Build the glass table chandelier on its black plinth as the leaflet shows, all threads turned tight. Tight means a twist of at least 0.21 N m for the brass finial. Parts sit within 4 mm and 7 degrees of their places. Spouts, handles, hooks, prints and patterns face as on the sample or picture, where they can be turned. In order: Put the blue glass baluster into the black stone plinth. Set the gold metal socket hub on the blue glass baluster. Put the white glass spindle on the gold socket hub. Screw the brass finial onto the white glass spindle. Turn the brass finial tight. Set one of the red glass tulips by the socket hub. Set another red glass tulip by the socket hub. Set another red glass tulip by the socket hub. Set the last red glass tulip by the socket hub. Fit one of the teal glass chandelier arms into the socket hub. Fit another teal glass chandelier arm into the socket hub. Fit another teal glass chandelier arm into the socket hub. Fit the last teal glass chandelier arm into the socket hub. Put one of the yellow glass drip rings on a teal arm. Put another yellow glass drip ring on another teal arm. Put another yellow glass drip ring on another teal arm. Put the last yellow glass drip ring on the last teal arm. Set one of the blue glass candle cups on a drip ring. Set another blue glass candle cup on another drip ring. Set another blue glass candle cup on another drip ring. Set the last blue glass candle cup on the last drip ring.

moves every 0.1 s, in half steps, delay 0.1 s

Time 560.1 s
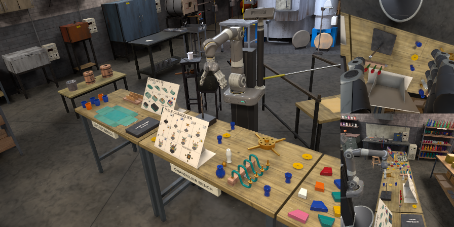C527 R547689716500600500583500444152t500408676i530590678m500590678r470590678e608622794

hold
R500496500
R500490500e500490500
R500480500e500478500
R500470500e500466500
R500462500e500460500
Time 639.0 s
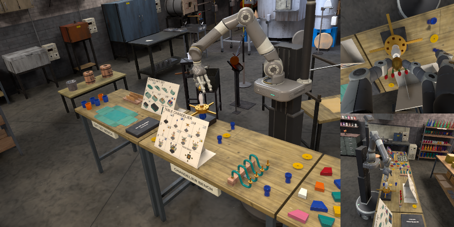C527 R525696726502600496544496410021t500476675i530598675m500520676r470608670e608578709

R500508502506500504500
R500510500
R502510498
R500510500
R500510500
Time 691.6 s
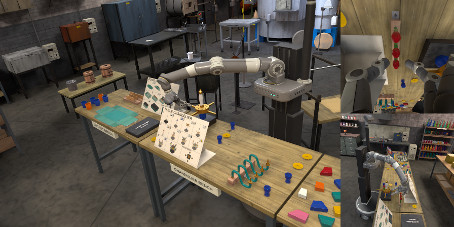C527 R475736705521596484574495567037t500469676i530622659m500529678r470625657e554648692

hold
R500506500
R498514500
R498526500
R498534500t500503500i500503497m500497500
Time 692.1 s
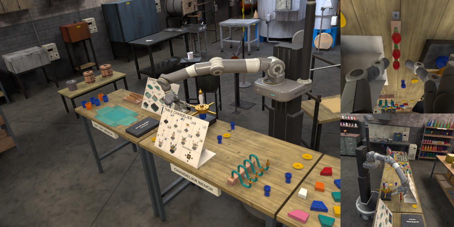C527 R475738705521596484574495567037t500469676i530622659m500529678r470625657e554649692

R500534500t500505499i500502498m500493498r500498502
R500526500t500502500i500503497m500498500r500500501
R500518500t500506499i500502498m500491498r500498502
R500512500t500500501i500505496m500502501r500500499
R500506500t500499500m500502501
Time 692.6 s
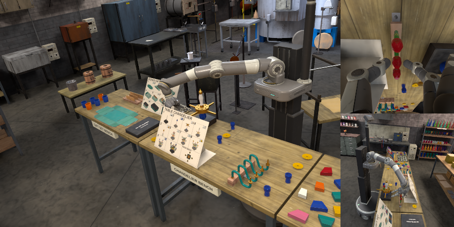C527 R475746705521596484574495567029t500472676i530621660m500525677r470624657e553654693

Ri500504496r500503497
Ri500501499
Rt500509500m500492500r500505496
R500500500t500503500i500499501m500495499r500503497
Rt500511497i500495505m500484495r500499500
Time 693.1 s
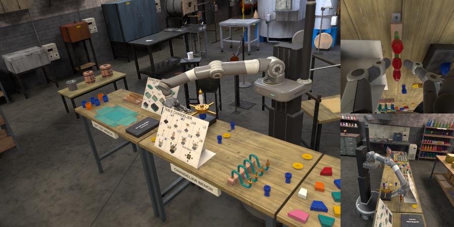C527 R475746705521596484574495567029t500473676i530625657m500525678r470622660e553654693

Rt500505500i500499500m500495500r500501498
Rt500504499i500500499m500495499r500501499
Rt500513496i500497503m500482493r500497503
Rt500521490i500494505m500467483r500495504
Rt500524489i500492506m500465481r500492506
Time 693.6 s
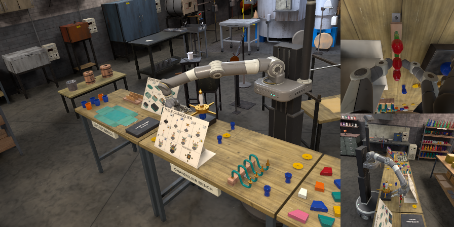C527 R475746705521596484574495567018t500478676i530623658m500519678r470623658e553654693

Rt500525489i500490508m500464481r500492506
Rt500524490i500495504m500464482r500492506
Ri500497502r500492505
Rr500492505
Rr500492505
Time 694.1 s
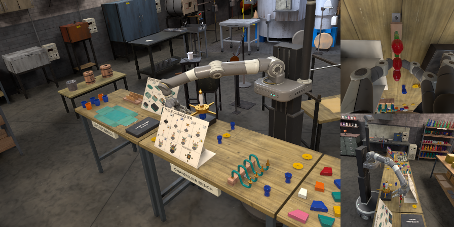C527 R475747705521596484574495567016t500479675i530610669m500519677r470611667e553654693

R500494500i500498501r500492505
R500484500i500497502r500492504
R500474500i500497502r500491504
R500466500i500497502r500493503
R506460502500496500500i500499501
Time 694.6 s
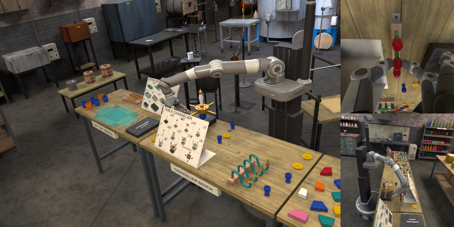C527 R475742705521596484574495567016t500479675i530606672m500519677r470597675e553651693

R516454507500492500500
R533448516500484502500
R551442526502472502500i500502498
R564436533502464502500
R570436537502460500500e537412472
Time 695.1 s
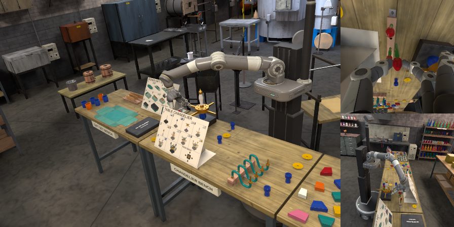C527 R484728709521597488562496578016t500479675i530605672m500519677r470595676e559630686

R572438541500458498500i500496502
R572440541500456498500i500493504
R572442541502458498500
R572446539502460498500
R566456535500462496500i500497501
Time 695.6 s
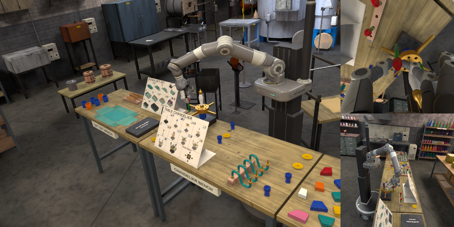C527 R502713720523597496531496595016t500479675i530601674m500519677r470595676e569612683

R556468531500466496500
R537488524502476496500i500498501
R519508511502488496500i500496501
R504514502
R500510500
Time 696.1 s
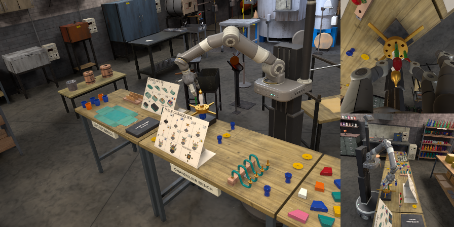C527 R514707727525597502505496600016t500479675i530597675m500519677r470595676e577601684

hold
hold
hold
hold
R500502500
R502506498502500500500
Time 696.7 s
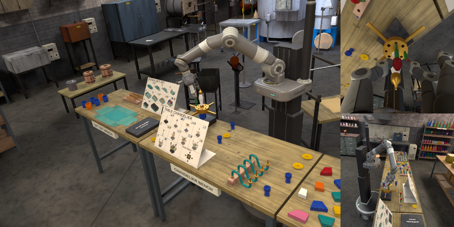C527 R514709727526596503505496600016t500479675i530594676m500519677r470595676e577602683

R502508496
R502510498502500498500
R500510500
R500510500
R500510500
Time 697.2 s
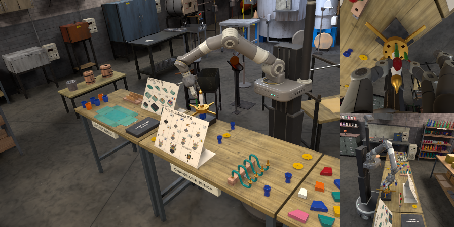C527 R515711726527596504505494600016t500479675i530594676m500519677r470595676e576603682

R500510500
R500510500
R500510500
R502510500
R502510500
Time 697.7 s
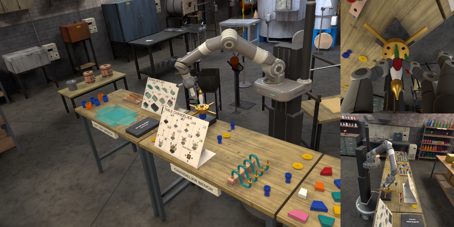C527 R515714726527596504505494600016t500479675i530594676m500519677r470595676e575604682

R500508500
R500508500
R500510500
R500510500
R500506500
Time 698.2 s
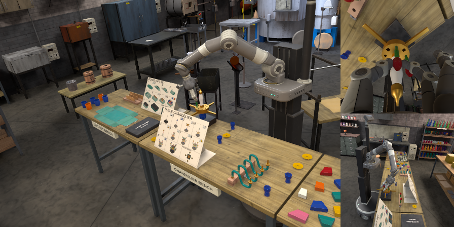C527 R515717726527596504505494600016t500479675i530594676m500519677r470595676e574606682

R500504500
R500504500
R500504500
hold
hold
